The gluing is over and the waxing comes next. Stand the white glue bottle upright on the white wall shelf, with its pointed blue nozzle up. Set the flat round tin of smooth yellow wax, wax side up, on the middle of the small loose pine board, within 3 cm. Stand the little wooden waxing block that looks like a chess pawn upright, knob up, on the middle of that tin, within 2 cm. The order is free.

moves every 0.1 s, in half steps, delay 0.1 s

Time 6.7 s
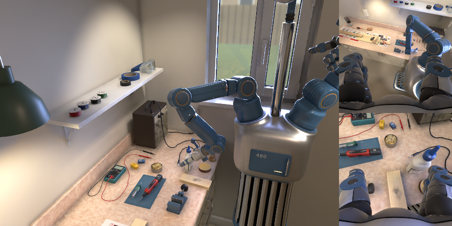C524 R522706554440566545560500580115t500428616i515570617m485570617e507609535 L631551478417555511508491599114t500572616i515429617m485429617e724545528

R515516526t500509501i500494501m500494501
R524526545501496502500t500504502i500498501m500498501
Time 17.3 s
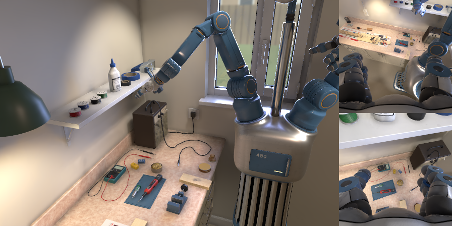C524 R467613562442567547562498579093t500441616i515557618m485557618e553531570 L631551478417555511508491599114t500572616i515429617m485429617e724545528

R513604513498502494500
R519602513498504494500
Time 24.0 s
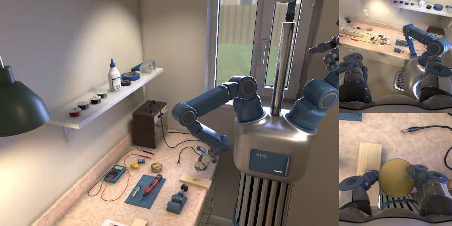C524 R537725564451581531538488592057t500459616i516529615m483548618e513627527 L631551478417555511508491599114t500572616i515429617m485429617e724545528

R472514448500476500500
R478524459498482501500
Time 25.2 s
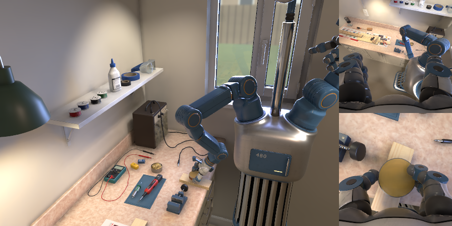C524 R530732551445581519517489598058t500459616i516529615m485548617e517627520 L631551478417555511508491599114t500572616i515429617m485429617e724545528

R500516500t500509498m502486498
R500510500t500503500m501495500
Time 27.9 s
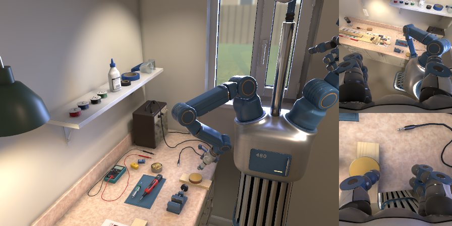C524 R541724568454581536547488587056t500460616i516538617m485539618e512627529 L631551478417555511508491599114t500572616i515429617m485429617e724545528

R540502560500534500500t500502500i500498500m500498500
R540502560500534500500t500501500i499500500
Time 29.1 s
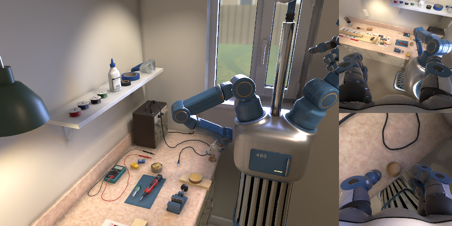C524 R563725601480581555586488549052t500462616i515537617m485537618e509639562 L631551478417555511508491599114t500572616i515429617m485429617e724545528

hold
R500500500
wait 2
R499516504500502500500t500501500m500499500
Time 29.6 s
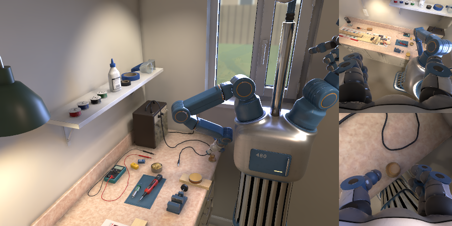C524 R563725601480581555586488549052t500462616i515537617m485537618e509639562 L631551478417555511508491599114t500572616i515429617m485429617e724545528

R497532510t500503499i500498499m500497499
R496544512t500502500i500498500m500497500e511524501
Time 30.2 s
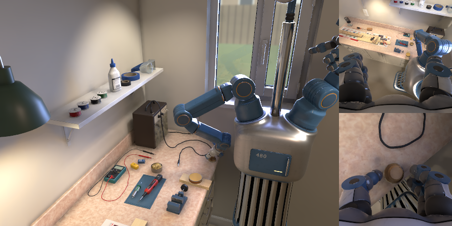C524 R562736604480581555587488549047t500464616i515535617m485534617e512645564 L631551478417555511508491599114t500572616i515429617m485429617e724545528

R501504502t500499500i500499500m500501500
Ri500499500m500501500
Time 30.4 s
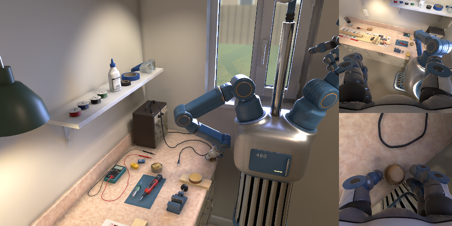C524 R561738605480581555587488549046t500465616i515534617m485533617e512646564 L631551478417555511508491599114t500572616i515429617m485429617e724545528

Rt500502500i500498500m500498500
Rt500508500i500493500m500492500
Rt500511500i500489500m500488500
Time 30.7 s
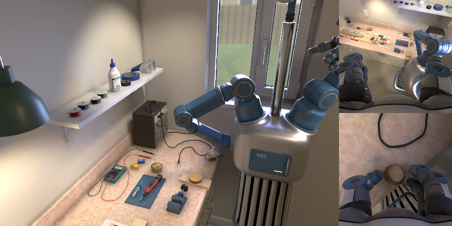C524 R562738605480581555587488549044t500466615i515533617m485532617e512646564 L631551478417555511508491599114t500572616i515429617m485429617e724545528

Rt500511500i500489500m500488500
Rt500511500i500488500m500488500
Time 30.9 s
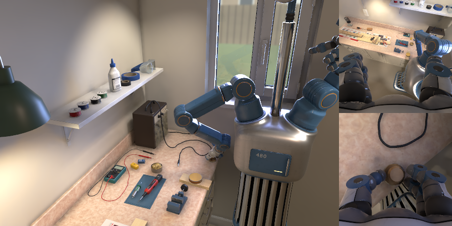C524 R562738605481581555587488549032t500472616i515527617m485526618e512646564 L631551478417555511508491599114t500572616i515429617m485429617e724545528

Rt500509500i500490500m500493500
Rt500501499i500499499m500499499
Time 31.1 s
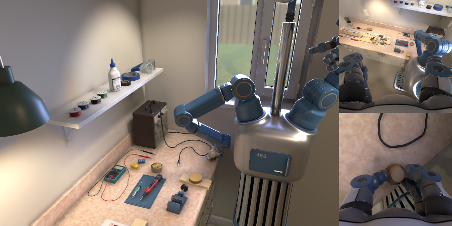C524 R562738605481581555587488549023t500476616i516523618m485522618e512646564 L631551478417555511508491599114t500572616i515429617m485429617e724545528

Rt500503497i499499497m500498497
Ri499498497m500497497
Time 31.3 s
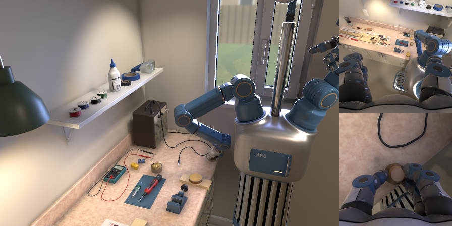C524 R562738605481581555587488549023t500477617i516522618m485521618e512646564 L631551478417555511508491599114t500572616i515429617m485429617e724545528

Rt500509496i499492497m500492497
Rm500491498
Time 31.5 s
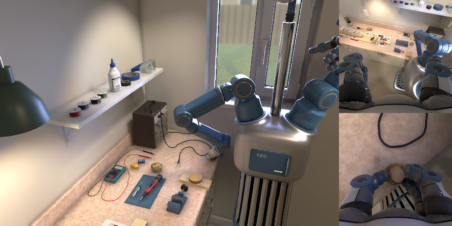C524 R562738605481581555587488549023t500476616i516522617m485522617e512646564 L631551478417555511508491599114t500572616i515429617m485429617e724545528

Rt500510497i499492498m500491497
hold
R498498501500498500500i499492497m500491496
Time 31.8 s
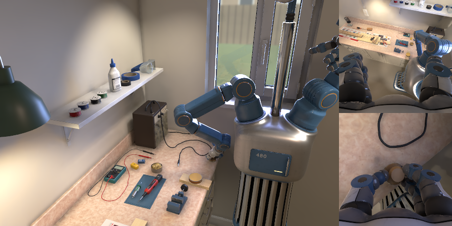C524 R562738605481581555587488549022t500476616i516521617m485521618e512646564 L631551478417555511508491599114t500572616i515429617m485429617e724545528

R497486497500496500500t500510495
R495468491500492500500
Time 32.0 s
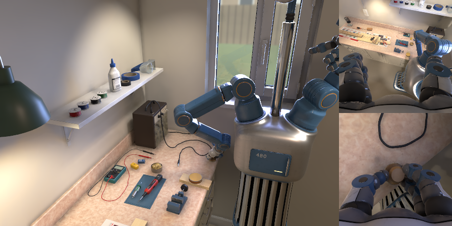C524 R561737605480581555586488549020t500478616i517521617m484519617e512646564 L631551478417555511508491599114t500572616i515429617m485429617e724545528

R490444482500484500500
R484428472500476500500t500508496m502495498
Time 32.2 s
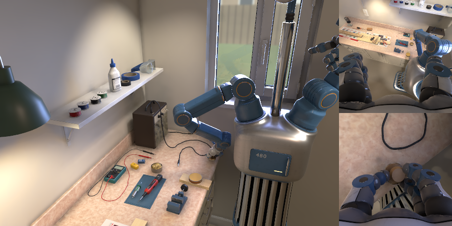C524 R561733603478582554584488553018t500479616i517521617m483517617e511644563 L630551478417555511508491599114t500572616i515429617m485429617e724545528

R473436452500468500500
R461452435501464502500i496492497m503497499
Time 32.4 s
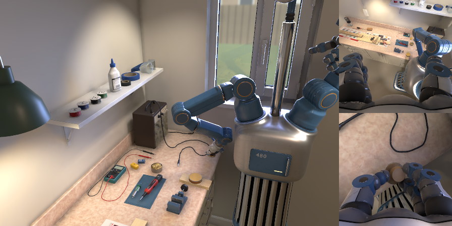C524 R559724599473582551578487561017t500479615i518521618m483517616e509640559 L631551478417555511508491599114t500572616i515429617m485429617e724545528

R456474426501464502500e503472416
R457492424500464500500
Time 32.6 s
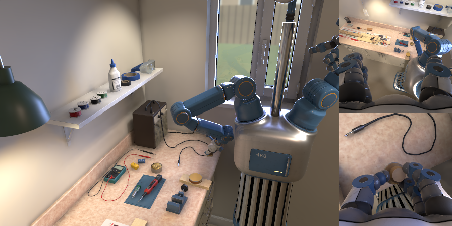C524 R554720592466581547569488572017t500479615i518521618m483517617e509637551 L631551478417555511508491599114t500572616i515429617m485429617e724545528

R457500424500464500500
R455500424501464502500i495491496
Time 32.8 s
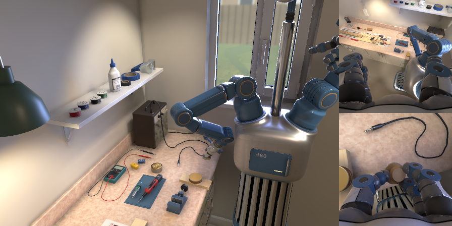C524 R549720583460582541558488581017t500479615i518521618m483517617e510633542 L631551478417555511508491599114t500572616i515429617m485429617e724545528

R455500422500464500500
R457500422500464500500
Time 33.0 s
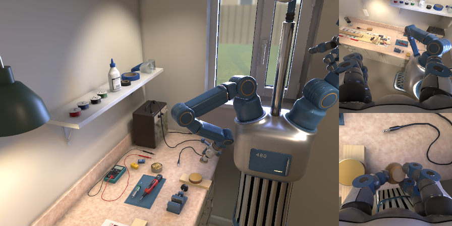C524 R544720574454581536546488588017t500479615i518521618m483517617e511630535 L631551478417555511508491599114t500572616i515429617m485429617e724545528

R457500422500466500500
R458502428500470500500i494491496m504497499
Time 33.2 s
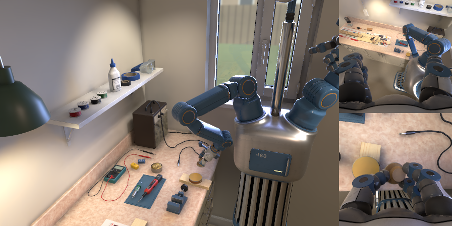C524 R540720566450581529534488593017t500479615i518521618m483517617e513626528 L631551478417555511508491599114t500572616i515429617m485429617e724545528

R465510440498478501500
R473516452498484501500
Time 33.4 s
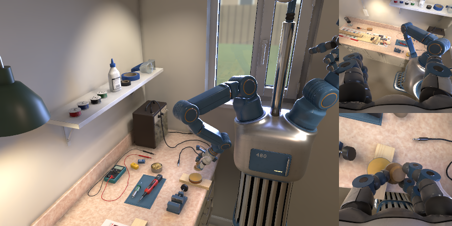C524 R535720558447581524524488596017t500479615i518521618m483517617e514622523 L631551478417555511508491599114t500572616i515429617m485429617e724545528

R481516468500490500500
R487512481500494500500
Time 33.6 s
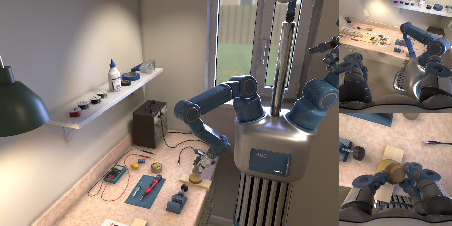C524 R532722553446581520518488598017t500479615i518521618m483517617e515620520 L631551478417555511508491599114t500572616i515429617m485429617e724545528

R495506491t500507497i493491495m505497498
R499502498
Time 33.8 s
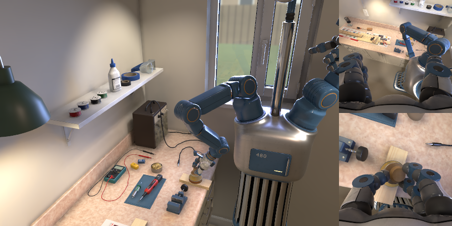C524 R531724551445581519517488598017t500479615i518521618m483517617e516620519 L631551478417555511508491599114t500572616i515429617m485429617e724545528

hold
hold
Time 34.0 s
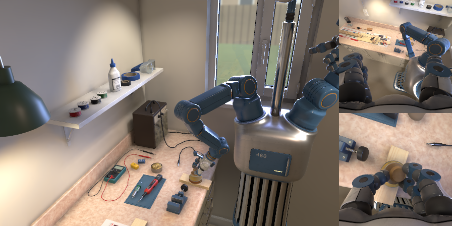C524 R531724551445581519517488598017t500479616i518521617m484516617e516620519 L631551478417555511508491599114t500572616i515429617m485429617e724545528

hold
hold
R500510500i492491495m506498499
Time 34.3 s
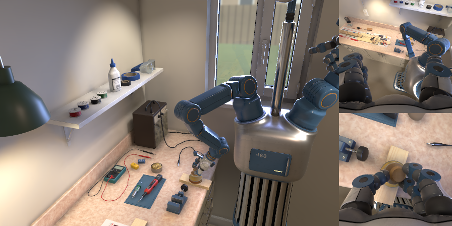C524 R531724551445581519517488598017t500479616i518521617m483517616e516620519 L631551478417555511508491599114t500572616i515429617m485429617e724545528

R500518500
R501520502
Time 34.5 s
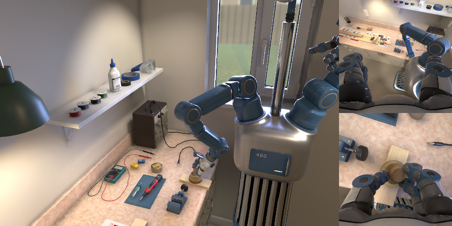C524 R531725551445581519517488598017t500479616i517521617m484517616e516621519 L631551478417555511508491599114t500572616i515429617m485429617e724545528

R501516502
R500508500
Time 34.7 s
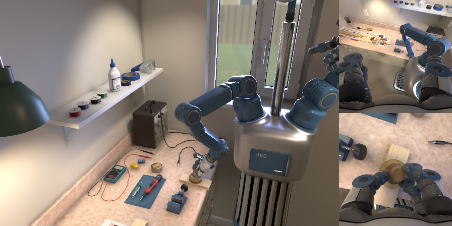C524 R531727551445581520517488598017t500479616i517521617m484517617e516623519 L631551478417555511508491599114t500572616i515429617m485429617e724545528

hold
hold
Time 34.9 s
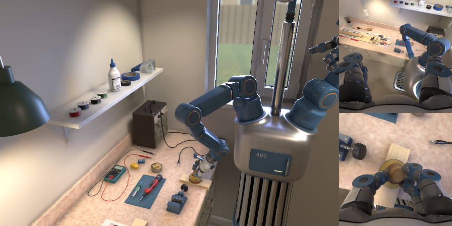C524 R531728551445581520517488598017t500479616i517521617m484517616e516624519 L631551478417555511508491599114t500572616i515429617m485429617e724545528

hold
Rt500504498i498495498m502499499
Rt500501500i500499500m500499500
Rt500499500i500501500m500501500
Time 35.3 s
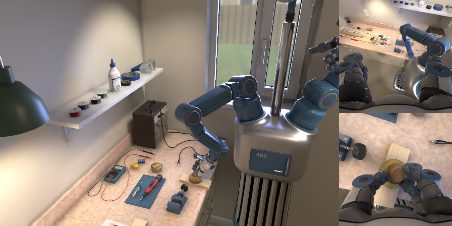C524 R531728551445581520517488598017t500479616i518521617m484517616e516624519 L631551478417555511508491599114t500572616i515429617m485429617e724545528

Rt500498500i499502500m500502500
Rt500498499i499502499m500503500
